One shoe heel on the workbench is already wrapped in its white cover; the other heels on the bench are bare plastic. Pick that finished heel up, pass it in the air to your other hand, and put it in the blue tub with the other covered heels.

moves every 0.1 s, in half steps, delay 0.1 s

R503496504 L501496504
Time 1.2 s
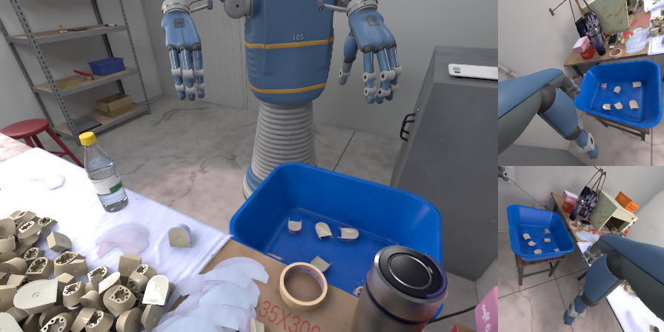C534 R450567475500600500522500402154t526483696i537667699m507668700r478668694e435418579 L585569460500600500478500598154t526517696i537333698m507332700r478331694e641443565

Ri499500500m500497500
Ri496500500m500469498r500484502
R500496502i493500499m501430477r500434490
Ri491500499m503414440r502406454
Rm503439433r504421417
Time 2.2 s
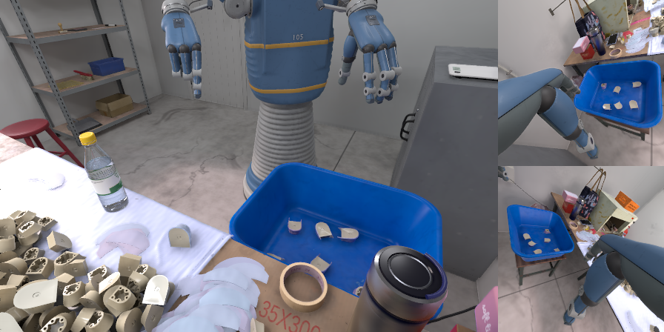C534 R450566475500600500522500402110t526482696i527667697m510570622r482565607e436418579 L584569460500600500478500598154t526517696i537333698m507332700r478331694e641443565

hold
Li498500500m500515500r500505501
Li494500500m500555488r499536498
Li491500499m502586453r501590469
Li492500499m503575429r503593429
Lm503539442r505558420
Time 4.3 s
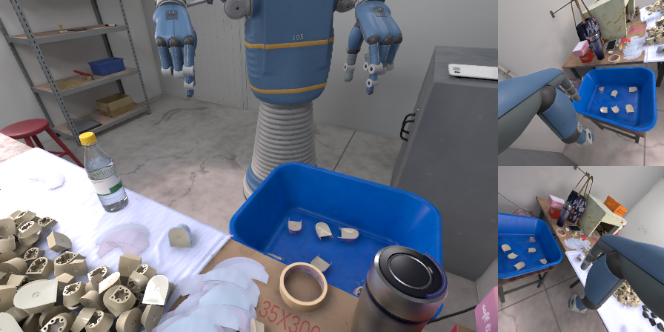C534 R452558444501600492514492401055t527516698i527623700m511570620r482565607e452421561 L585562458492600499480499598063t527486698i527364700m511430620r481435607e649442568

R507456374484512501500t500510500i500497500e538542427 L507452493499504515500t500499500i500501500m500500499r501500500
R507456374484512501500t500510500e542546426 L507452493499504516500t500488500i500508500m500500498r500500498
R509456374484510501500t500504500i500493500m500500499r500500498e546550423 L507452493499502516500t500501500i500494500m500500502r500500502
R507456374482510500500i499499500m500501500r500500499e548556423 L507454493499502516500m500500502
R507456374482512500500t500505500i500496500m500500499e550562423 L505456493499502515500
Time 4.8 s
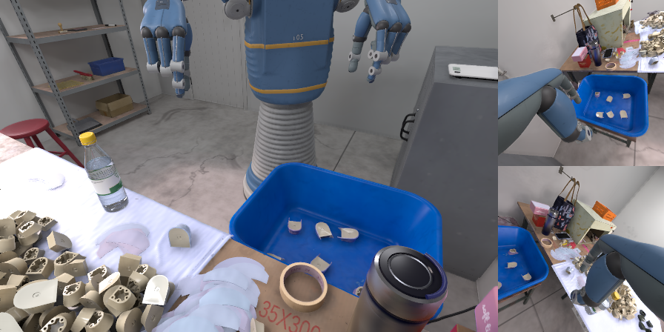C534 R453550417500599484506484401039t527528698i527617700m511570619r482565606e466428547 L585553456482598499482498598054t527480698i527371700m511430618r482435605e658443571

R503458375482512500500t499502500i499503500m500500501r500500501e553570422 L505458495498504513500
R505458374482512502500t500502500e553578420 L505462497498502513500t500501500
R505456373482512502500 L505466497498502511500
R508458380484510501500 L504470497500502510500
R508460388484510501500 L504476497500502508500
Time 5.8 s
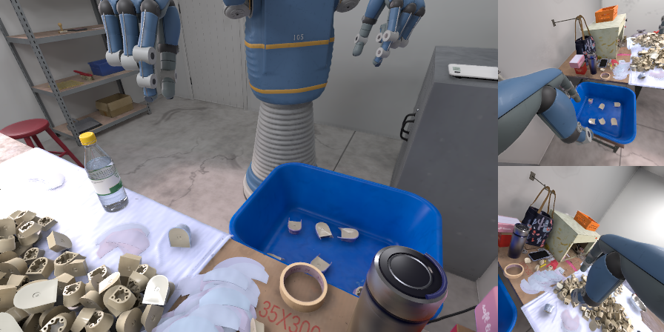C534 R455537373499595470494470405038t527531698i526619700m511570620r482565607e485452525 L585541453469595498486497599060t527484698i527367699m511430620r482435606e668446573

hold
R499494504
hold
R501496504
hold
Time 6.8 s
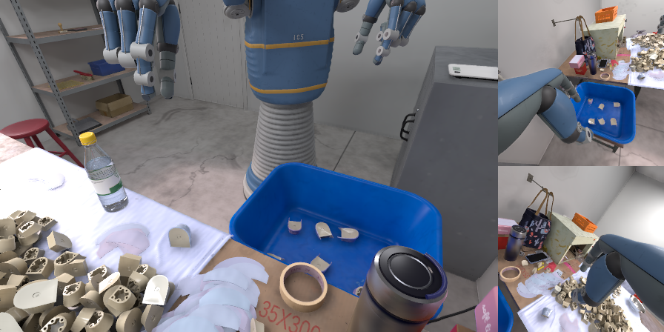C534 R455537372498595468494468405038t527531698i526619700m511570620r482565607e484452526 L585541453469595499486497599060t527484698i527367699m511430620r482435606e668446573

hold
R501500506 L503502504
R501506506e507540482 L503508504e493524485
R501518506e509552482 L503518505e493536485
R501530506e509564482 L501530504e493550487
R501540504e505574483 L501540504e495560485
R501548504e503578483 L501550504e495566485
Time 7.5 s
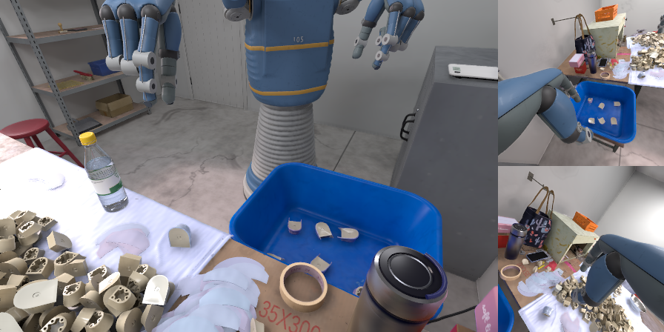C534 R455542372498595468494468405038t527531698i526619700m511570620r482565607e484457525 L586546453469595499486497599060t527484698i527367699m511430620r482435606e668450573

R501556504e501582484 L501558504e496570482
R501558506e501580484 L503558504e496570482
R501552506e501578484 L503554504e497568484
R501548506e503578485 L503548504e495566485
R499546506e503578485 L501548504e495568485
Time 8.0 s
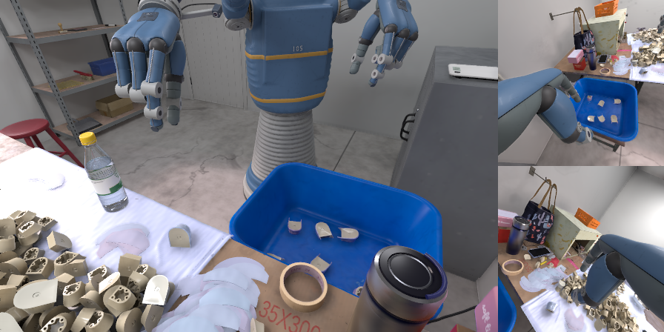C534 R455554372498595468494468405038t527531698i526619700m511570620r482565607e484467525 L586558453469595499486497599060t527484698i527367699m511430620r482435606e668461573

R499548506e503580483 L501550504e495568485
R499548504e505580483 L501548504e495568485
R501546504e505578485 L502548502e495566485
R501544504e505578485 L503544504e495566487
R501546506e505578485 L503548504e495568487
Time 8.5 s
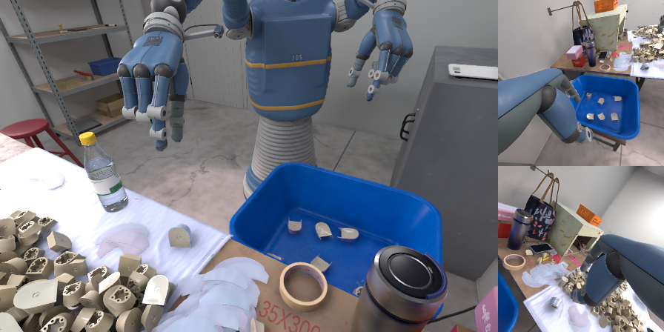C534 R455564372498595468494468405038t527531698i526619700m511570620r482565607e484478525 L586569453469595499486497599060t527484698i527367699m511430620r482435606e668472573

R501548506e505580485 L501548504e497570486
R501548506e505580485 L501550504e495570485
R501550504e503580485 L500552502e495570485
R501548504e505580485 L503550504e495568487
R501552504e503580485 L501552504e497570484
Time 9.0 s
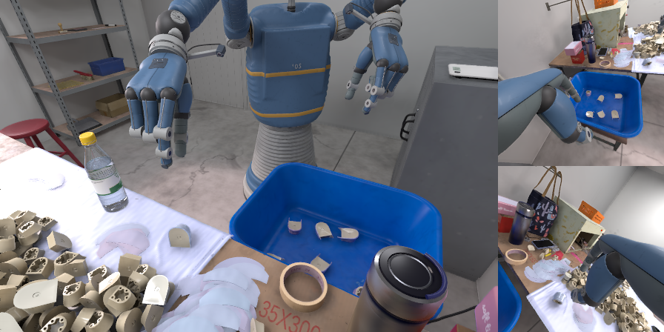C534 R455575372498595468494468405038t527531698i526619700m511570620r482565607e484489525 L586580453469595499486497599060t527484698i527367699m511430620r482435606e668483573

R501550504e505578485 L501550504e497568486
R501548504e503576485 L501548504e495566485
R499544504e505576485 L502546502e495564487
R499542506e505574487 L503544504e495564487
R501544506e505576487 L503546504e495566487
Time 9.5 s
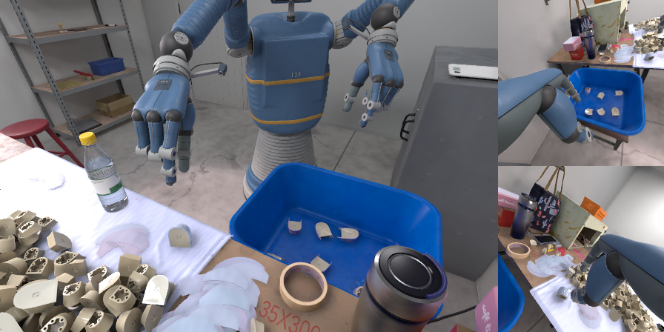C534 R454586372498595468494468405038t527531698i526619700m511570620r482565607e484500525 L586590453469595499486497599060t527484698i527367699m511430620r482435606e668494573

R503548505e503578487 L501550504e495568487
R503552504e503580485 L501554504e495570487
R499550504e505580485 L500552502e497570486
R499548504e505578485 L500548502e497568486
R499544504e505576487 L500546502e497566486
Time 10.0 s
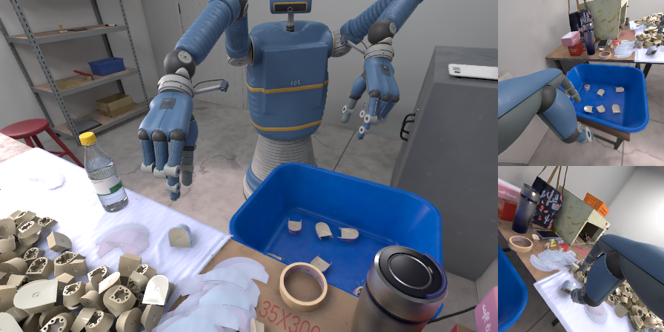C534 R454597372498595468494468405038t527531698i526619700m511570620r482565607e484511525 L586602453469595499486497599060t527484698i527367699m511430620r482435606e668505573

R503546504e503576487 L501546504e495566487
R501544504e505576487 L503548504e496566489
R501542504e505576487 L503544504e496566489
R501534504e508572488 L503536504e498560490
R503522504e506558489 L501522504e498548490
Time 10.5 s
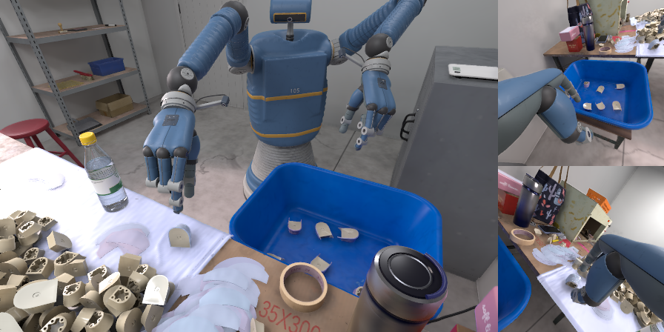C534 R454607372498595468494468405038t527531698i526619700m511570620r482565607e484522525 L586611453469595499486497599060t527484698i527367699m511430620r482435606e668516573

Re505544487 L501512504e496534489
R501500504
hold
hold
hold
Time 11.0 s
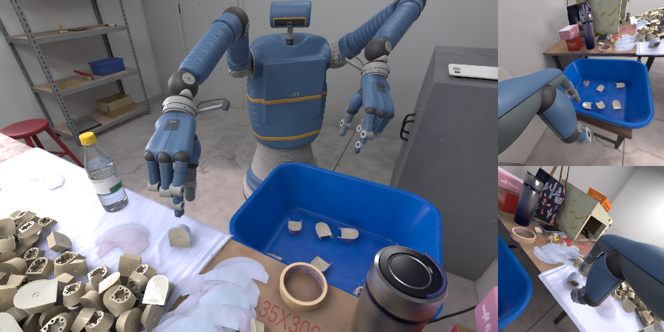C534 R455609372498595468494468405038t527531698i526619700m511570620r482565607e484525525 L586613454469595498486497599060t527484698i527367699m511430620r482435606e668518573

hold
hold
R500504500t500507500i500495500
R499512494498502500500
R497522484
R498530478498504500500
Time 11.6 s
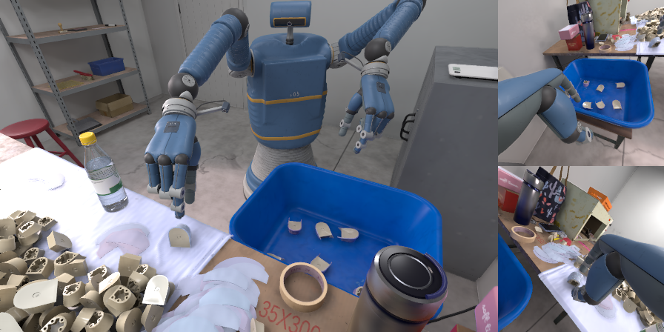C534 R454611371498595468493468406029t527537698i527615700m511570620r482565607e484527524 L586613454469595498486497599060t527484698i527367699m511430620r482435606e668518573

R497532474t500507499i501493499m500500497r500500497
R497534474498504500500t500502500i500498500m500501500r499500500
R497532474498504500500t500505499i500494499m500500498r500500498
R497534476498504500500t500496501i500500501m500500502r500500502
R496542480r500500501
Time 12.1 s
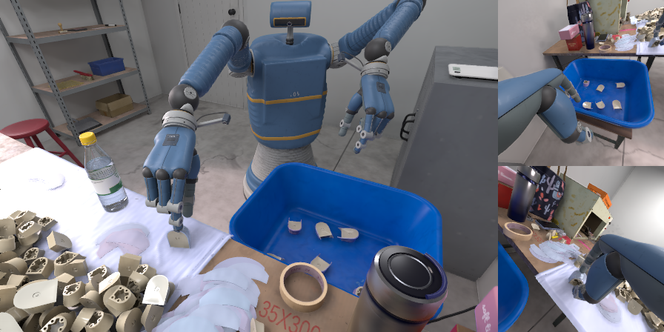C534 R454615364497594467491467406024t527542697i527613700m511570618r482565605e484536519 L586613454469595498486497599060t527484698i527367699m511430620r482435606e668518573

R495546485500504500500 L500498500
R495540495t500499500
R496532503504502499500i501489499
Ri500497499
Rt500499500
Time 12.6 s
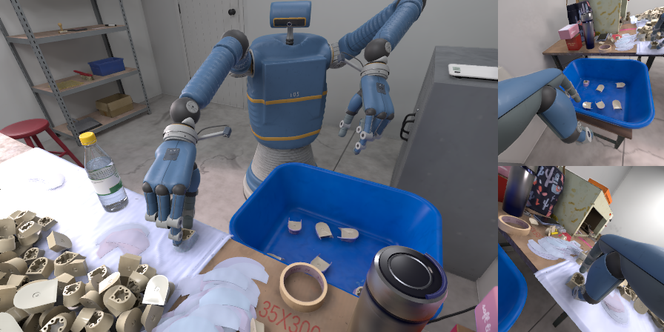C534 R453622361497594467489467406026t526538698i528611700m511570620r481565606e484542516 L585613453469595499486497599060t527484698i527367699m511430620r482435606e668518573

Ri500501500
R499496506
R499498504502502498500t500492500i499509500
R498500502504504491500t500489500i499511500
R498500500505508487500
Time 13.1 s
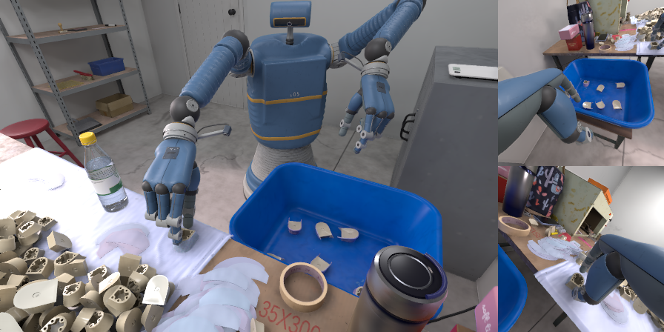C534 R453622361498595468488468406037t526532698i527619700m511570620r481565606e484543516 L586613454469595498486497599060t527484698i527367699m511430620r482435606e668518573

R498502500507510482500
R498502500507510482500
R498504500509510482500
R498504502509508482500
R500504502507508482500
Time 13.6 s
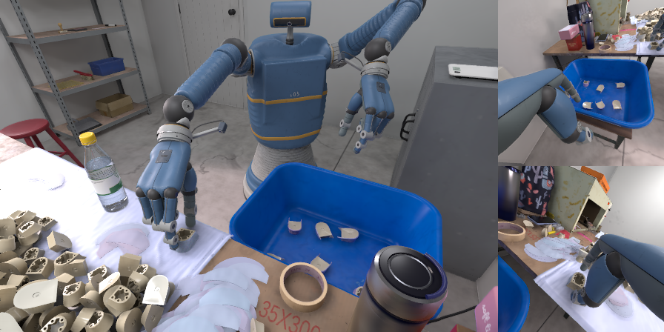C534 R453623361508596474478477405042t526528698i527622700m511570620r481565606e481550513 L586613454469595498486497599060t527484698i527367699m511430620r482435606e668518573

R500504502507510482500
R500506502507510482500
R500506502505508485500t501498500
hold
R501504506t502498500
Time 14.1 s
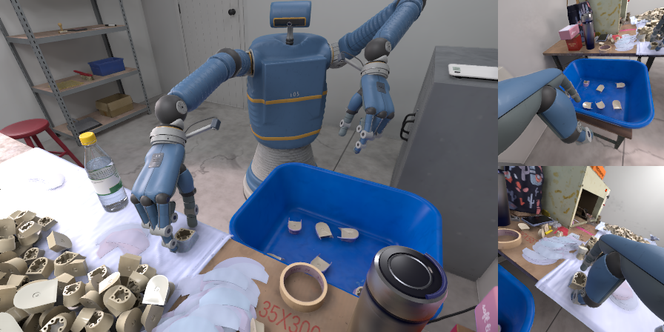C534 R453624360518596479471485406042t525528698i527622700m511570620r481565606e475558512 L586613454469595498486497599060t527484698i527367699m511430620r482435606e668518573

Rt502497500
hold
hold
Rt501505501i499496500 L504496501500500502500
Rt501506501i500495500 L506496501
Rt501507501i500495500 L510494500499500504500
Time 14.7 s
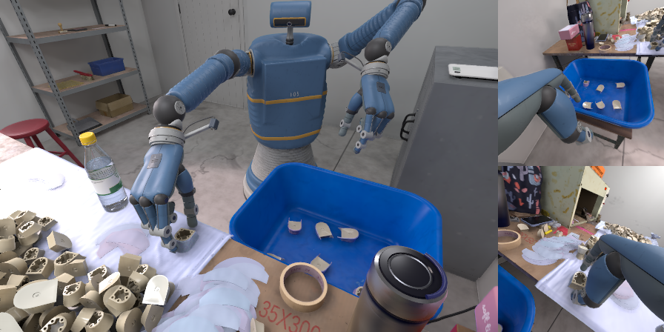C534 R453624361519596479471485406040t526529698i526621700m511570620r481565606e475558512 L586613454469595499486497599060t527484698i527367699m511430620r482435606e668519573

R503502504498502500500t500508500i500494500 L511494502499502504500
Rt500508500i500494500 L511494502499502506500
Rt500508500i501494500 L511494502499502506500
R501500506t500507500i500499500 L512492500500502508500
Rt500506500 L514490499498502509500
